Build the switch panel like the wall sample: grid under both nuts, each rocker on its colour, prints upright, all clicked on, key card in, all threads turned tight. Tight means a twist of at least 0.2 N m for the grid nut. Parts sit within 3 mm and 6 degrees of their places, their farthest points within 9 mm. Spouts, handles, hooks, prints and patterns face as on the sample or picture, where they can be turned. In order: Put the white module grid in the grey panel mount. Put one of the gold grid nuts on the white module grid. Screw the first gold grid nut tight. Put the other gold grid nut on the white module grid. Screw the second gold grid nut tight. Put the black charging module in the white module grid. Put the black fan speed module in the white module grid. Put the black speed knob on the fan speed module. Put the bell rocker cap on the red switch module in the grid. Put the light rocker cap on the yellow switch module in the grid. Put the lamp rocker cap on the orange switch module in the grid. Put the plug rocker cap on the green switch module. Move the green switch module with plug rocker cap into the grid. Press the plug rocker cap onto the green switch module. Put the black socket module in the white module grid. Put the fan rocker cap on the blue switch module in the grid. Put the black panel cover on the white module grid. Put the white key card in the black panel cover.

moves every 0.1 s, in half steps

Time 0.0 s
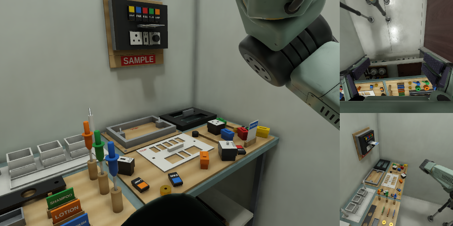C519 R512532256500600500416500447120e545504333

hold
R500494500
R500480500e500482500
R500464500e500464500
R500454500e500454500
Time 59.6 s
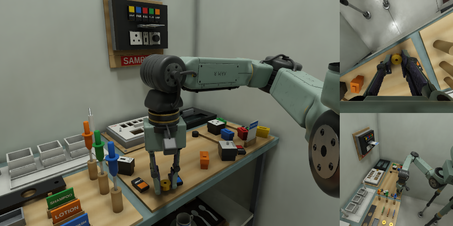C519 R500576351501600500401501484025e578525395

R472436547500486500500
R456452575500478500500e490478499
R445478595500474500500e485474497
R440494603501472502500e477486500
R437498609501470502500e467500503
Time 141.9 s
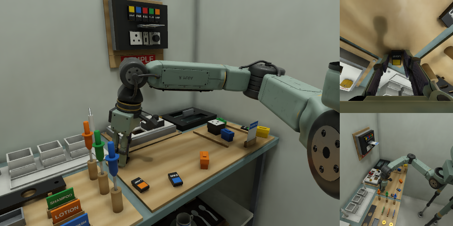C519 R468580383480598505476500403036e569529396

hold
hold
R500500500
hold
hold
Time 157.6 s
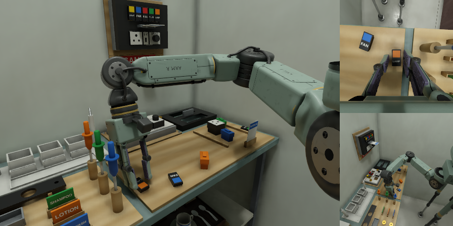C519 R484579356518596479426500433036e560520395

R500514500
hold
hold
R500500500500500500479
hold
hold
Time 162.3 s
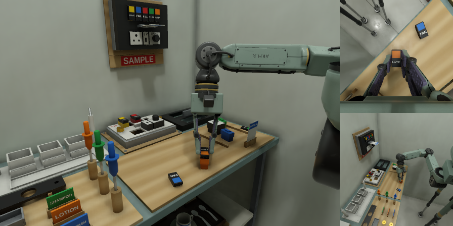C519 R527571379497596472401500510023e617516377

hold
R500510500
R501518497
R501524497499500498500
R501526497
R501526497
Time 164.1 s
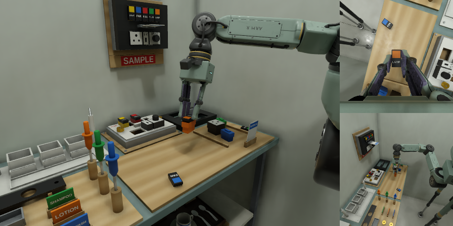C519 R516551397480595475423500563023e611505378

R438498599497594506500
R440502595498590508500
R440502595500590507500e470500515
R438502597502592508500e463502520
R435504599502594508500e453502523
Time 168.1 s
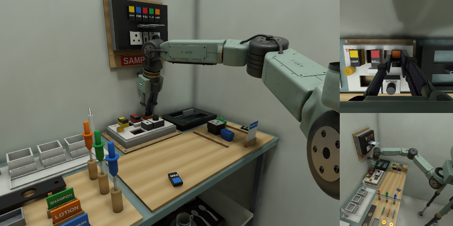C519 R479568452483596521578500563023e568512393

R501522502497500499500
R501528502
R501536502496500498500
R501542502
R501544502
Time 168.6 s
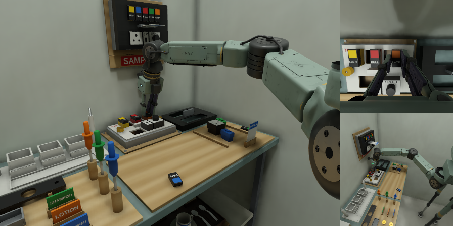C519 R480568452483596521578500563023e567513393

R501544502
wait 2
R501530502
R501518502499500498500
R500510500
R500504500
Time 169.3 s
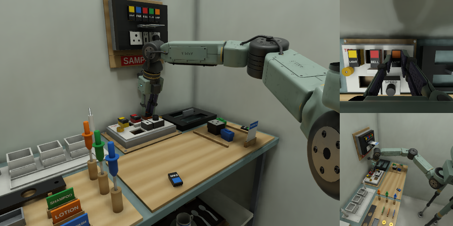C519 R479568452483596521578500563023e568513393

R500500500500500500500
R500498500500500500510
R500498500500500500506
hold
hold
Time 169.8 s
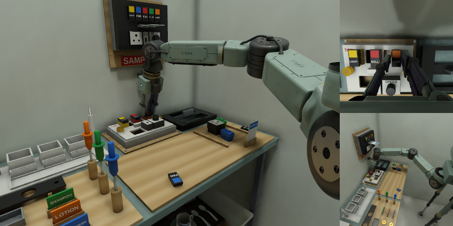C519 R480568452483596522578500563029e568512393

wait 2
R500488500
R504476500500502500500
R521478497500510500500
R544490493500518500523
R575496489500528500500
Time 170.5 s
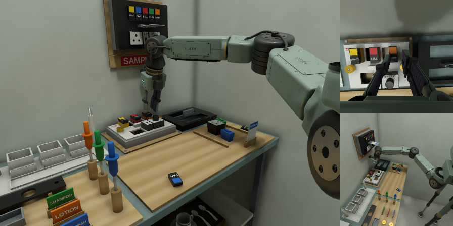C519 R484564451484596523582500558030e572509392

R596498485497536499500
R609500485497542499500
R615502483497546499500e587488474
R613500483497544499500e583500475
R615500483497546499500e580498470
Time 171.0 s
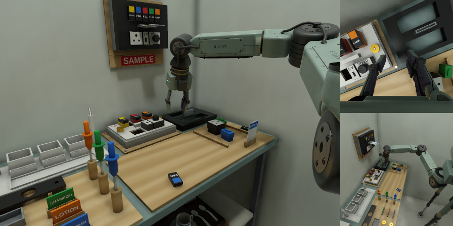C519 R512564447494596526597500523052e595505386

R615500483497546499500e579504468
R614500484497544499500e575516470
R614502484497544499500e569508464
R616502485497546499500e565496457
R614500484499546498500e559492454
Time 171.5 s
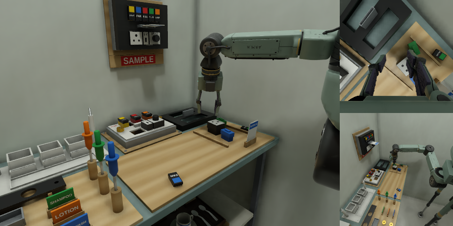C519 R543564443504597525598501481052e615506376

R614502484499544498500
R615508483497544499500
R609518485497544499500
R592538487497536499500
R574552491497528499500
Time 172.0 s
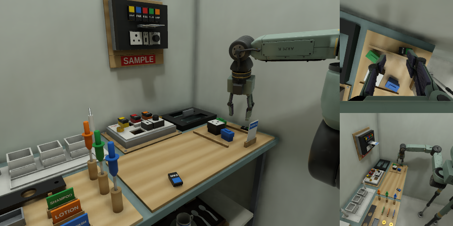C519 R572568438514597520583500445052e629506363

R545544494499518498500
R517526497500508500500
R504512500
hold
hold
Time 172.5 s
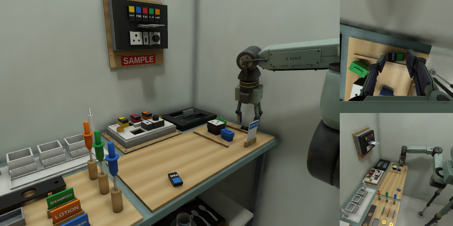C519 R579575438515597519578500438052e632509361

hold
hold
R500510500500502500500
R500520500
R498524501500502500500
R498522501
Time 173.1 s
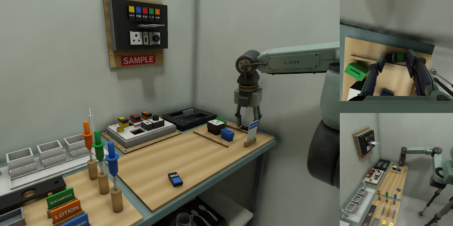C519 R578579438516597518577500437052e632510362

R500514500
hold
hold
R500500500500500500484
hold
hold
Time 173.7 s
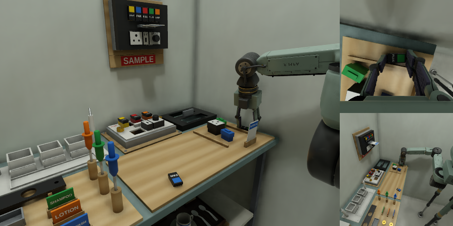C519 R578580438516597518577500437046e632511362

hold
hold
hold
hold
hold
R500500500500500500490
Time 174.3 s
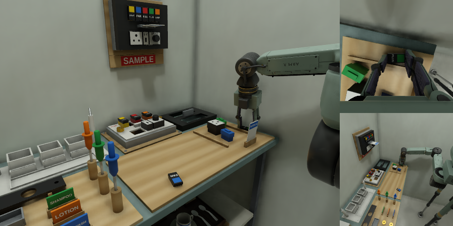C519 R578580438516597518577500437044e632511362

hold
hold
hold
hold
R498484501500492500500
R495466503500480500500
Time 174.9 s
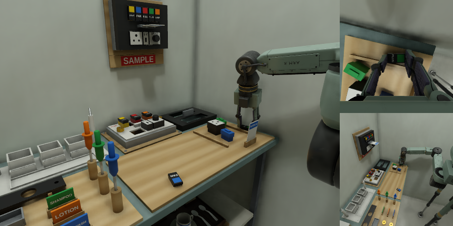C519 R578578438515597519580500440044e632510362

R489446504500456500500
R481436507500430500500
R473450509500410500500
R471478510500402500500
R470496513500400500500
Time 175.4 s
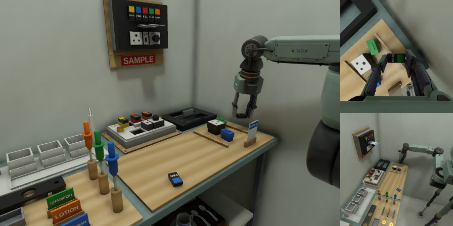C519 R572567440498597524600499509044e634510359

R471500514500396500500
R471500514500396500500
R469502514500396500500
R469502514500398500500
R470500515502398499500
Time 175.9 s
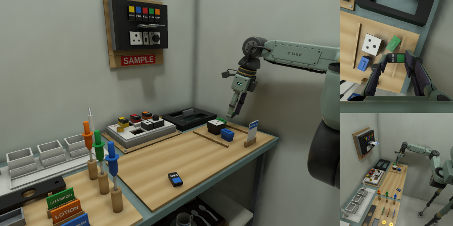C519 R564567444479597512550500587044e632521365

R470500515502398499500
R470500515502402499500
R470502513500410500500
R477502511500428500500
R485504506500454500500
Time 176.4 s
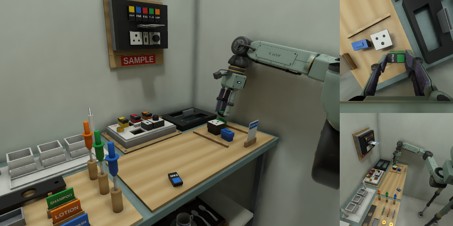C519 R556567448476597494473500596044e620525377

R494508501502480499500
R500508500
hold
hold
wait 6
R500492500
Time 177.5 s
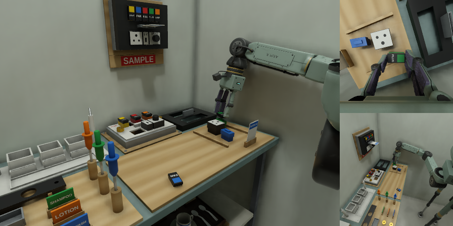C519 R556568448477597493469499595044e619526378

R500484500
R500482500
R500484500
R500490500
hold
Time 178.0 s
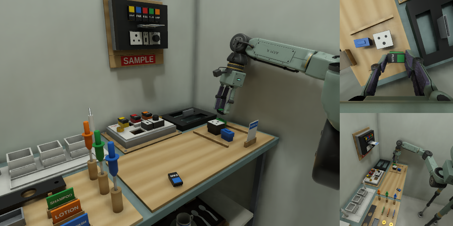C519 R556564448477597493469499595044e619524378

hold
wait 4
R498512501
R498522501498502501500
R498528501
R500526500
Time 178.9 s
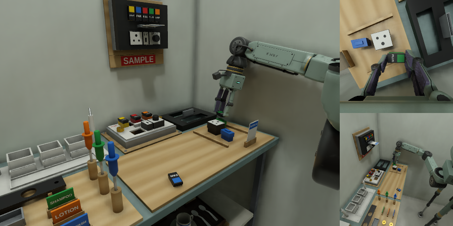C519 R556568448477597493469500595044e619526378

R500520500
R500510500
R500506500
R500506500
hold
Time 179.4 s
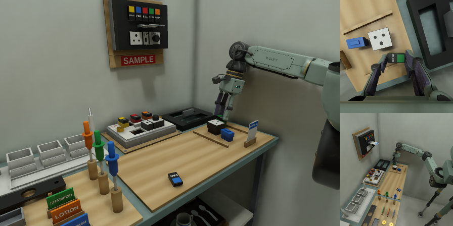C519 R556571448477597493469500595044e619528378

hold
R500514500499500498500
R500524500
R500532500
R498534501496500498500
R498536501
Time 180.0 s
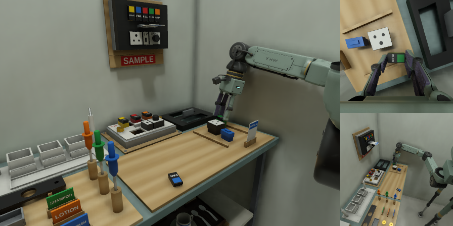C519 R556572448477597493470500595044e619528378

R497536499498500497500
hold
hold
R500526500
R500516500499500498500
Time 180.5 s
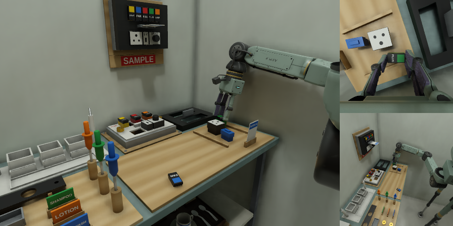C519 R556572448477597493470500595044e619528378

R500510500
R500504500500500500510
R500502500500500500507
R500500500
hold
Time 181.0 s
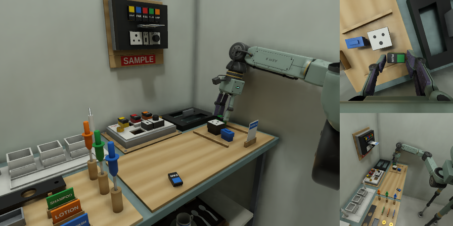C519 R556572448477597493470500595051e619528378

hold
hold
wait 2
R500488500501500495500
R500476500505500485500
R497462499511498463500
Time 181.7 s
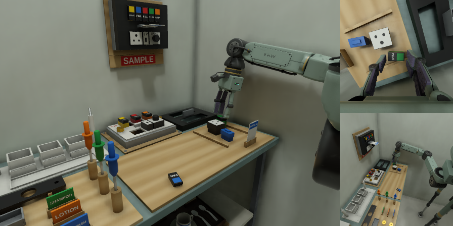C519 R556568448485599495470500595051e618525378

R497460499518498443506
R497474499525498425500
R499494498528498417500
R499502498524498426500
R500504500518498443500e434478522
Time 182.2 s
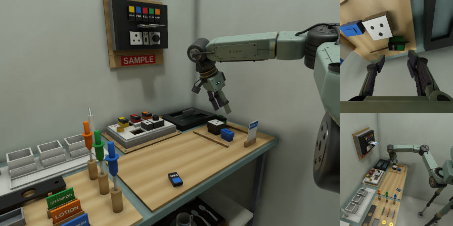C519 R556564448548587515468501595057e601506384

R500506500512500465500
R500510500505500485500
hold
hold
R500502500500500500500
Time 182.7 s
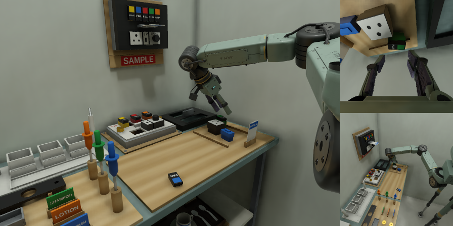C519 R556565448557580519468501595057e595505386

hold
hold
hold
R500510500500502500500
R500522500502504499500
R498528501
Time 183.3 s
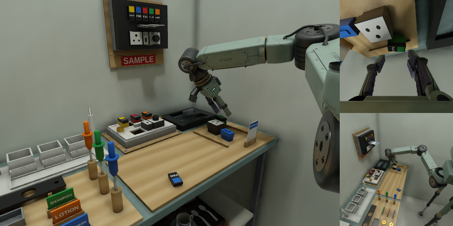C519 R556567448557580518469500595057e595507386

R497526499
R499516498
hold
hold
R501500502500500500479
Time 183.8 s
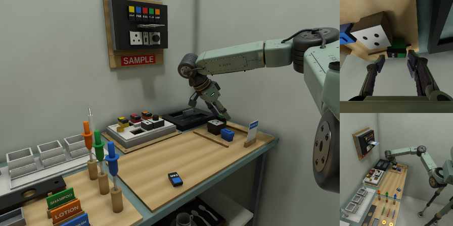C519 R556571448558580518470500595057e595508387

hold
hold
hold
hold
hold
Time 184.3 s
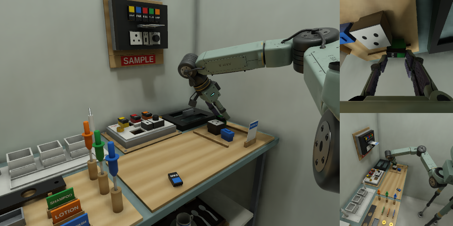C519 R556571448558580518470500595044e595508387

hold
hold
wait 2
R500488500500500500490
R497470499
R493446500
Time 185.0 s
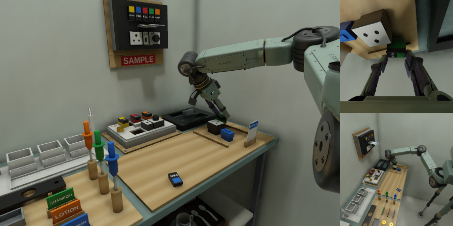C519 R556568448558580518470500595044e595507387

R484428500500498500500
R456434500500494500500
R427450501500490500500
R403474501500486500500
R392492501503486501500
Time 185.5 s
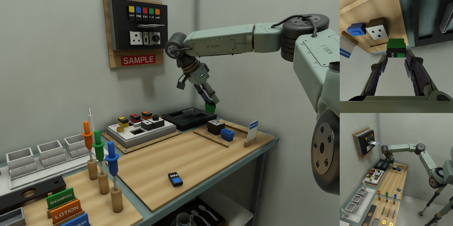C519 R541554448556580522463500593044e584501387

R384500501504484502500
R383500502504482502500
R383500502505482504500
R384500501505484504500
R384500501508484505500
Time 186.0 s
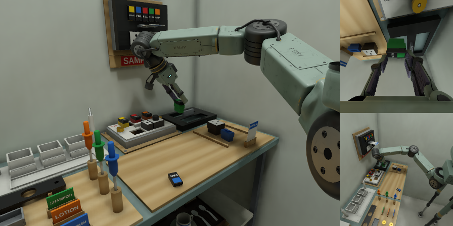C519 R510554448550580532450496587044e561503390

R384500501508484505500
R386502500506482503500
R390502502505484501500
R403500504498486497500
R428500503490488492500
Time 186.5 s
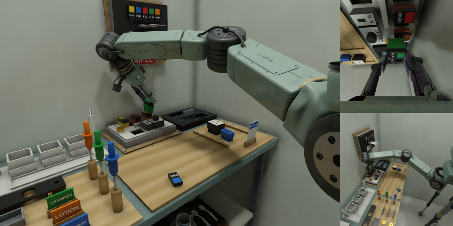C519 R481554449544580541439493579044e536507387

R454506501489492490500
R482510501494496494500
hold
hold
R500500500
